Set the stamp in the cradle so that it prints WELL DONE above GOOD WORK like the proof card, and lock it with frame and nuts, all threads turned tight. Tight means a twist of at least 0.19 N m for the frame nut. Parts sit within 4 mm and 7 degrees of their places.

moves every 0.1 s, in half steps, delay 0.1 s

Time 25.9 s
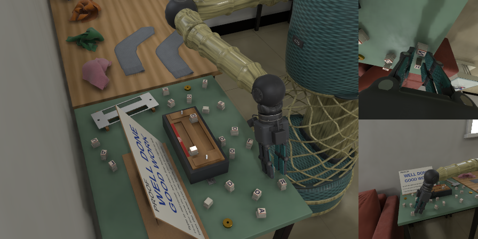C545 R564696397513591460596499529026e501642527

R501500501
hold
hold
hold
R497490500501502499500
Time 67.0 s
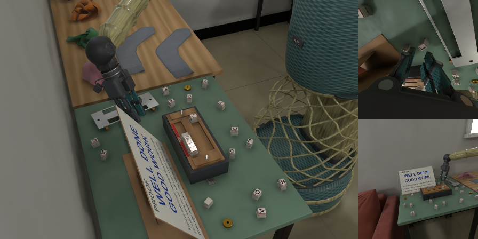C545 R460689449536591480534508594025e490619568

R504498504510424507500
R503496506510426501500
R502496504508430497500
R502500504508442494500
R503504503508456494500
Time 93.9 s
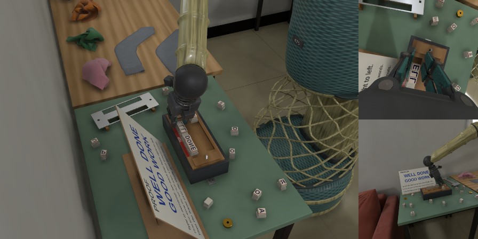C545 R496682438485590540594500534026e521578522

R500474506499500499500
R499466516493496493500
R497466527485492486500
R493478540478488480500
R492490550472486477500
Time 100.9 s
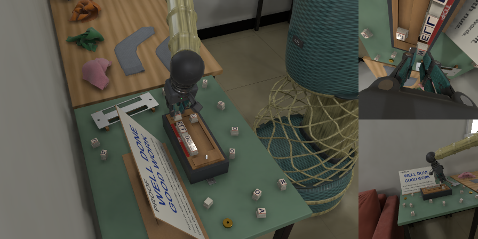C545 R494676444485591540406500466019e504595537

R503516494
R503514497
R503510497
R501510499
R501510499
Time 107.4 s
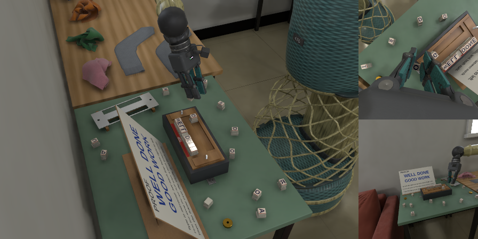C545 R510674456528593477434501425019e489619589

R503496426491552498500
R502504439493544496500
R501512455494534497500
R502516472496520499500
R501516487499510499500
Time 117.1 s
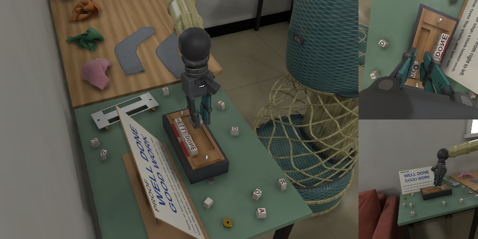C545 R512677431508598481406500465019e494604560

hold
hold
R500508500501502501500
R499516501
R499520501500502503500
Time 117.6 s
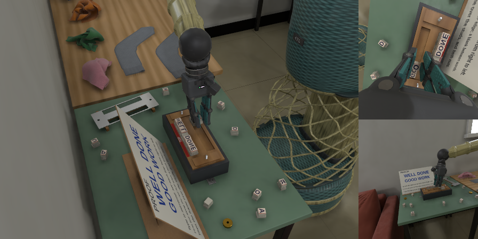C545 R512678431507598481406500466019e494604560

R499520501
R501516501
R500512500
R499508501
R499506504
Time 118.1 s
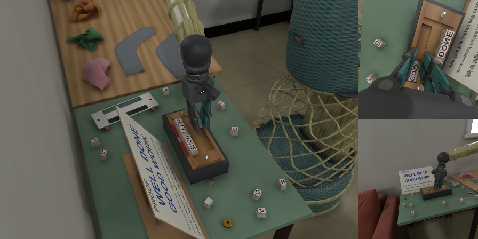C545 R512683432506598481406499467019e494606560

R500506503
R500506500
hold
hold
R500500500500500500510
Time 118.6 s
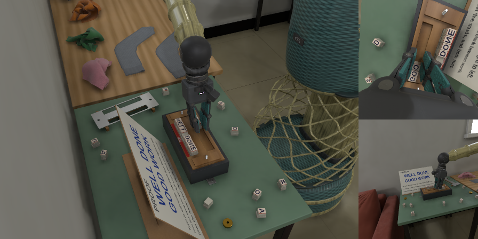C545 R512684432506598481406499467019e494607560

R500500500500500500507
hold
hold
hold
hold
R501486501
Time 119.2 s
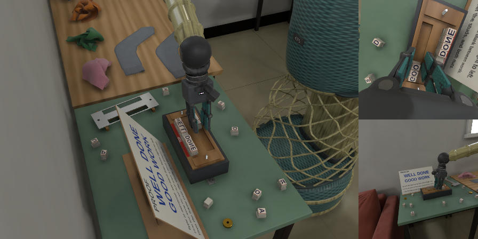C545 R512684432506598481406499467026e494607560

R504472501500502500500
R514456502497506500500
R527446503494510500500
R541456508490518499500
R551478512486526498500
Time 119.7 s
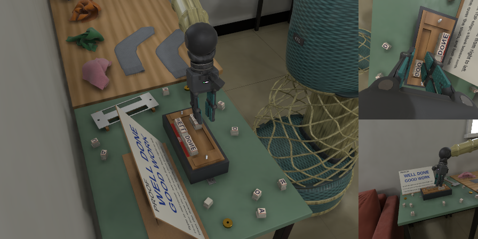C545 R516674433504597477404498473026e495601562

R561504516481532496500e500488533
R570526518480534495500e498496528
R573546516483528495500e498504511
R567556510487520496500e497512494
R554558504491512498500
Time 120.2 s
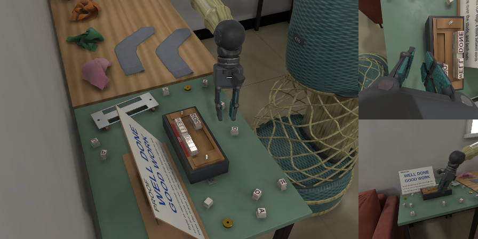C545 R534680437498592461400498501026e495598568

R537548501494508497500
R523536502
R513522501
R506510500499500499500
R500504500
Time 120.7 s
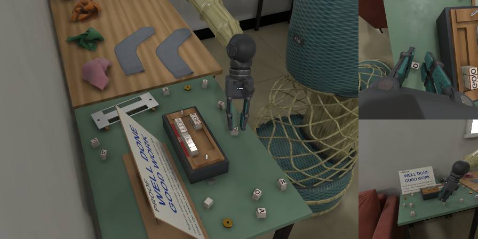C545 R542690437497591458400500507026e494602565

hold
hold
hold
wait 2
R499508499501502499500
R497514497
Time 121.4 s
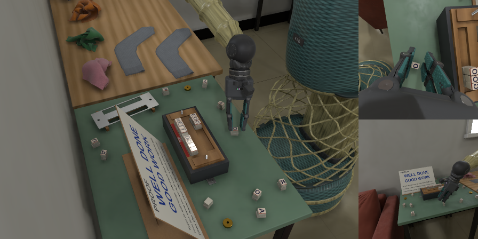C545 R541690437497591458400500507026e494602565

R499520499501502499500
R500522500
R501516499
R501508499
R501504501
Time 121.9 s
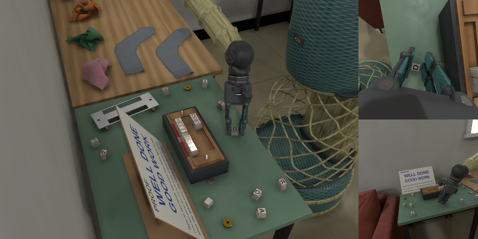C545 R541695437498591459400501508026e493605563

hold
hold
R500498497500500500474
hold
R500500500
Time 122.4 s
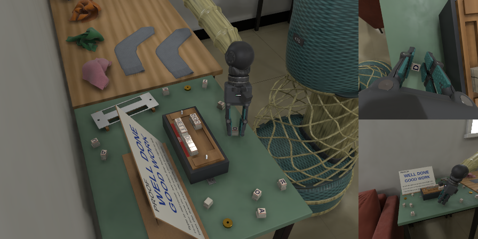C545 R541696437498591459400501508021e493605563

hold
hold
hold
R500488500
R496472499499498501500
R486450495501492501500
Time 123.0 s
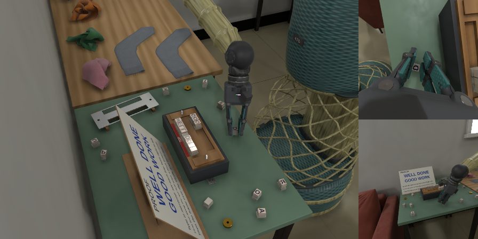C545 R541695437498591458400501508019e494605564

R468434490501486501500e502480521
R446430482501476501500e498496526
R428434475500468500500
R421446473499464499500
R424462473499466501500
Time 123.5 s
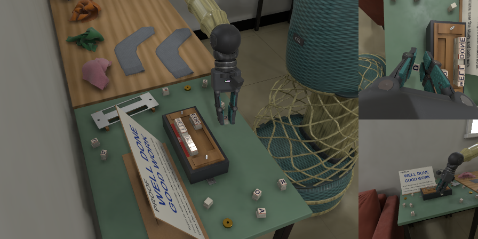C545 R530678433504591459400500490019e494602569

R435484478499472501500
R451502482497478500500
R471512490497486500500
R486514495499494501500
R497510497
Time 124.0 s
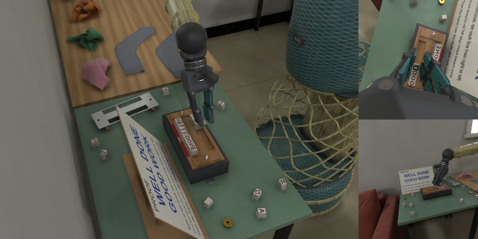C545 R514674428515591460406501466019e491610569

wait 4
R500500500
hold
hold
R500508500501500501500
R500518500504502501500
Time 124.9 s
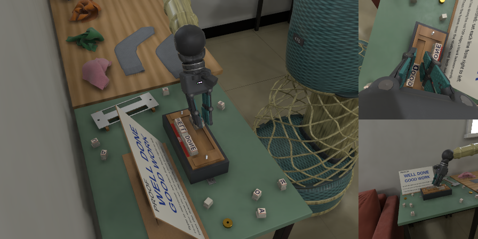C545 R513676428515591460406500466019e491611569

R500520500
R499520501501500501500
R500516503
R500512503
R499508501
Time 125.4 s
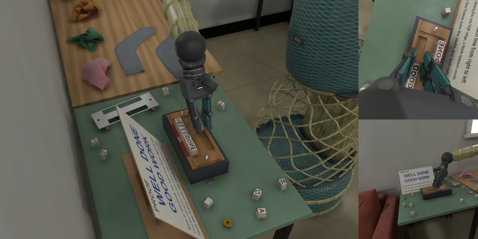C545 R513681428514592462406500466019e491612568

R499506501
R500506503
R501504501
R500502500
hold
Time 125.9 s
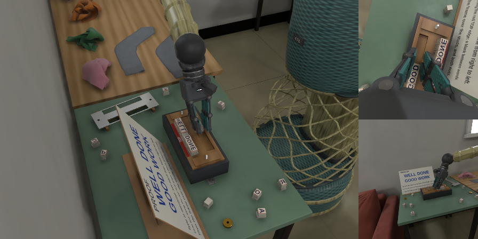C545 R513683429514592462406500466019e491613568

hold
R501500499500500500510
R501500499500500500507
hold
hold
hold
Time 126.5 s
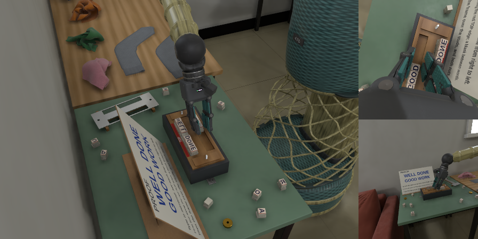C545 R513683429514592462406500466026e491613568

hold
R501488499
R501474493500498500500
R502458474500492500500
R505452453500488500500
R507464425501482501500
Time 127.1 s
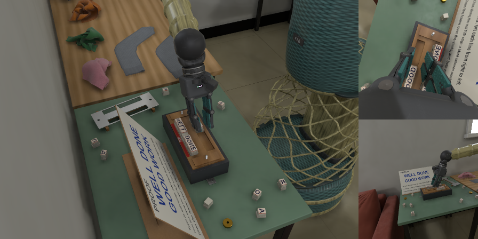C545 R513676425515591463407500462026e492611566

R510482403501474501500
R511504391500472500500
R511520388499472499500
R513534389499472499500
R511540391497474500500
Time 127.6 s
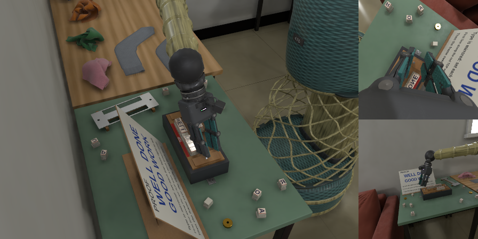C545 R516675397525592469420501440026e497617539

R509546402496476502500
R508548418496478502500
R506546435497484500500
R504540452497490500500
R503530473
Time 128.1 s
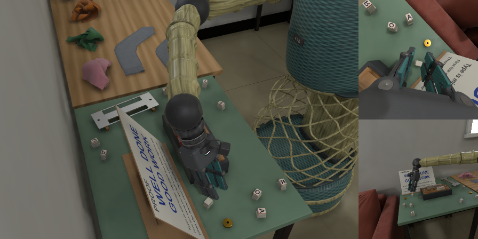C545 R518687374532591473434501425026e510630511

R500520489497498503500
R500510497
R500504500
R500502500500500500500
hold
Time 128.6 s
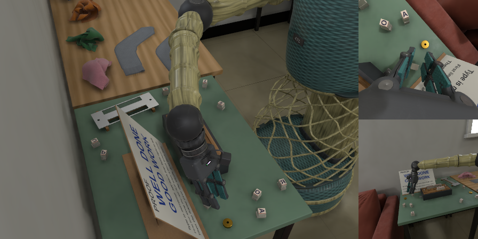C545 R518691371532591472435500424026e512634507

hold
hold
hold
R499508501500502500500
R497516503
R497522503500502500500
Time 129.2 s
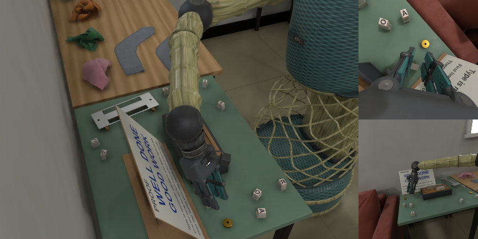C545 R518692372532591472435500424026e512634507

R497522500
R500518500
R501510499
R500504500
hold
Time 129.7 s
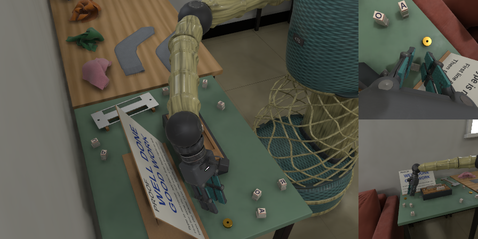C545 R518697372532591472434500425026e512637507

R500500500500500500474
hold
hold
hold
hold
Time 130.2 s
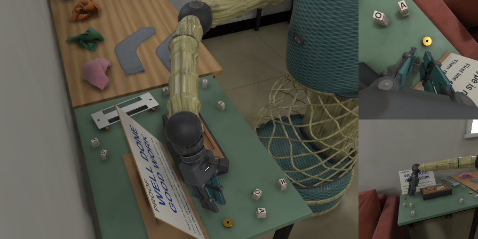C545 R518697372532591472434500425019e512637507

hold
R500486503
R502468507500502500500
R500440524500506500500
R496420545500512500500
R494412574501520499500
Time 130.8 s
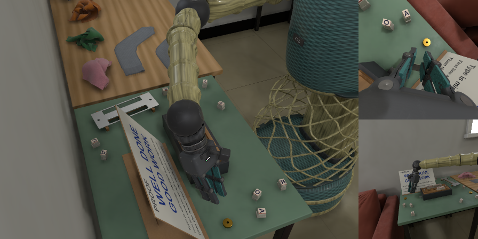C545 R518688375530591471431499427019e510633510

R494420595503526500500
R492442612503530500500
R493466622501532499500
R493486622500530497500
R493498613500528497500
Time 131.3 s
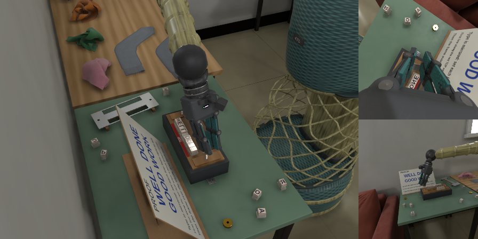C545 R516672404520591464414499449019e497616540

R494508592500524497500
R494518571501520499500
R496520543501512499500
R499518521501504499500
R499514507501502499500
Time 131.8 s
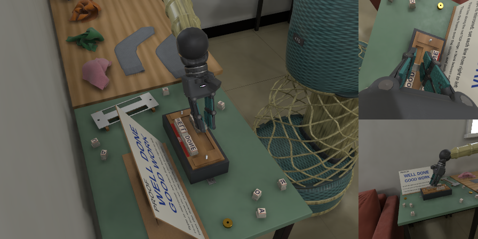C545 R515675423515590460407499464019e492611564

hold
hold
hold
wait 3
R501508501503502503500
R500518503504504504500
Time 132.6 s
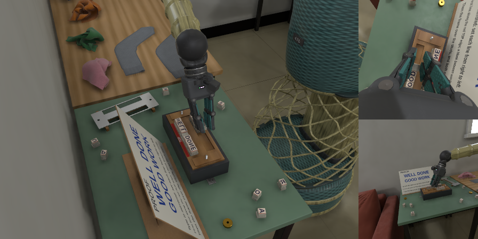C545 R515677424515591460406500465019e492612565

R501520501
R500520503
R499518501
R499512501
R499508501
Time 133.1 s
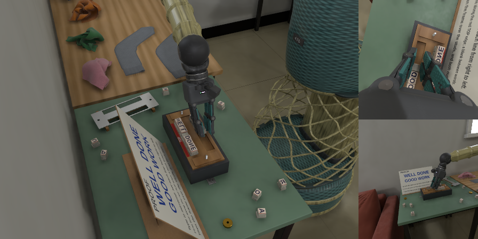C545 R515682424513592462406499467019e492612564

R500506503
R500504503
R500504500
hold
hold
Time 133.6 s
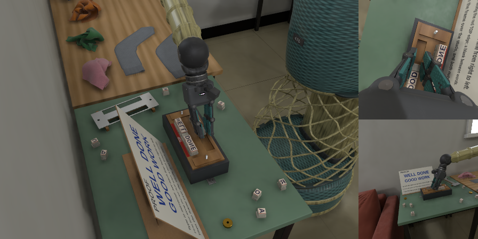C545 R515683425513592462406499467019e492613564

hold
R500500500500500500510
R500500500500500500507
hold
hold
hold
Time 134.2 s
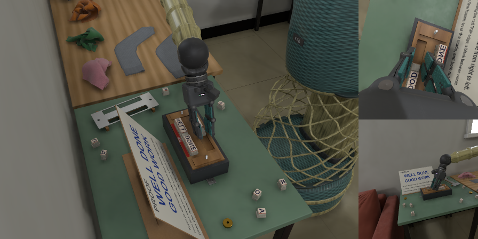C545 R514684425513592462406499467026e492613564

hold
R501486501501498501500
R505470507503492503500
R509460519505476507500
R514460535509460511500
R520472549512444514500
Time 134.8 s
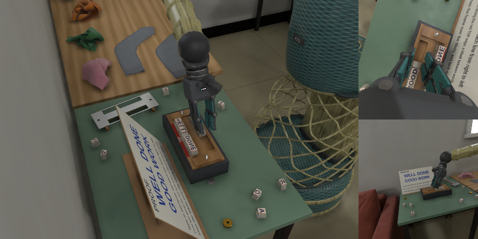C545 R516678427513593465409497459026e492610565

R525488558513430515500
R527502563515424511500
R527510563514424508500
R525514561513424504500
R527516563513422501500e494526503
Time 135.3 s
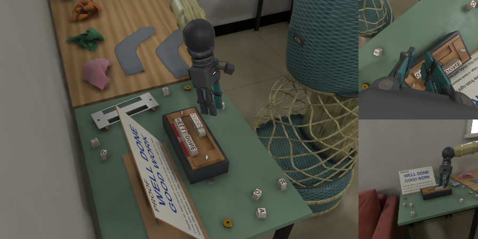C545 R522675442518597486452496412026e492609568

R527520563511422497500
R527524563511424494500
R527524563510424490500
R525524561511424485500
R523526557509430484500
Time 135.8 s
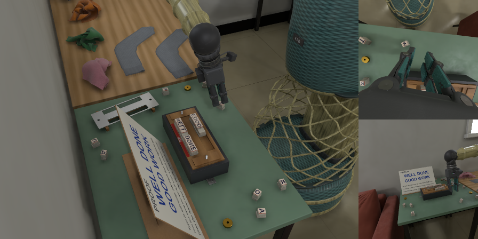C545 R529680460524597510524504403026e490616571

R525528553508436483500
R520528546505446483500
R514526535505458486500
R508524521504474490500
R506518508503488494500
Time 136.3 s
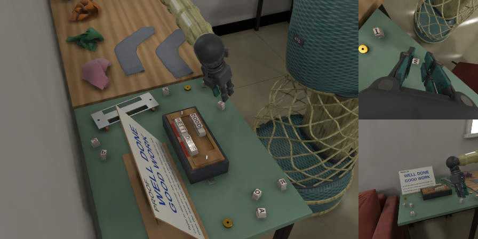C545 R535688473527592529572501430026e489625572

R503510506
R500504503501498499500
R500502500
hold
hold
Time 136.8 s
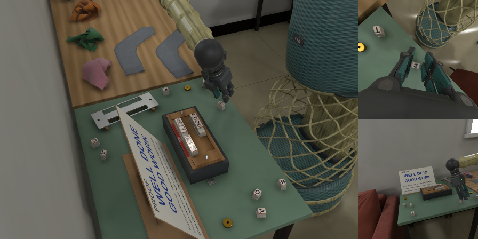C545 R535690475528590532576500435026e489627571

hold
hold
R501506501e499512501
R503514503
R503520503
R503522500
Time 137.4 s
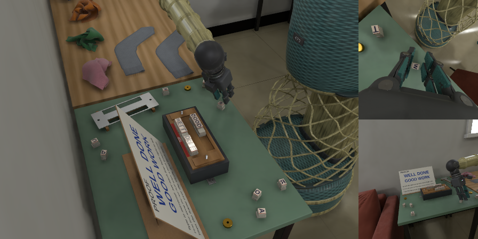C545 R536692475528590532576500435026e489629572

R501516499
R500508500
R500504500
R500502500500502500474
hold
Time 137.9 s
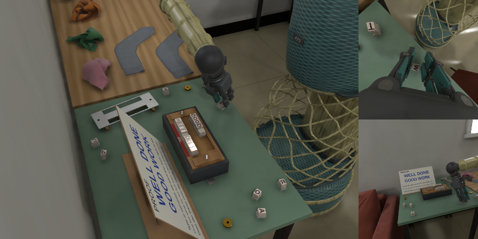C545 R536696475528590532576500435026e489631571

hold
hold
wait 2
R500486497499500501500
R498472493500506503500
R495462482499520507500
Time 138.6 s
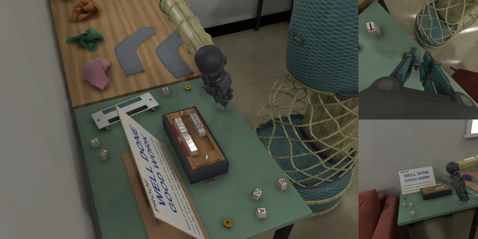C545 R536695475528591532575500434019e489630572

R490458469498532511500
R484462453496548516500
R479470443494560519500
R478474439492566517500
R479474440491568513500
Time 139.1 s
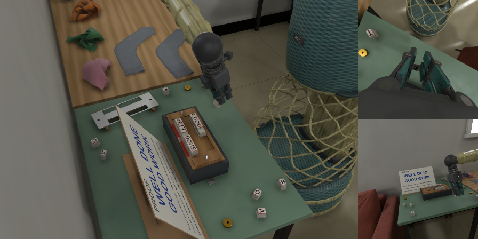C545 R532685464526595520546506411019e490620569

R479474440490568510500e504480496
R479472437490568507500
R479470437490568505500
R479468440490568502500
R479470440489568498500
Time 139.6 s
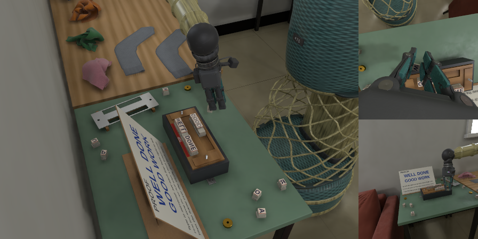C545 R526677447522597497482501402019e491613567

R478472439488568495500
R478476439488568492500
R481480438487568491500
R479488443487564488500
R481500447487556485500
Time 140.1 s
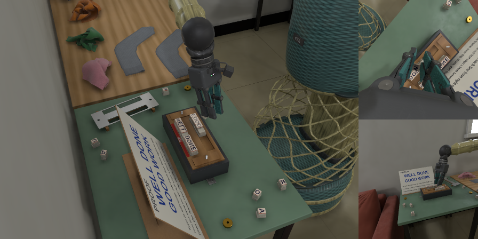C545 R520670430518595474426496433019e493607564

R484516458490544488500
R489528471491532492500
R495528485494518495500
R500522494497508497500
R500512497
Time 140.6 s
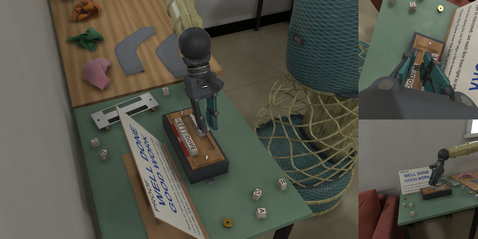C545 R516674420515591461407500464019e493609561

R501506499
hold
hold
hold
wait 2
R499508501503502500500
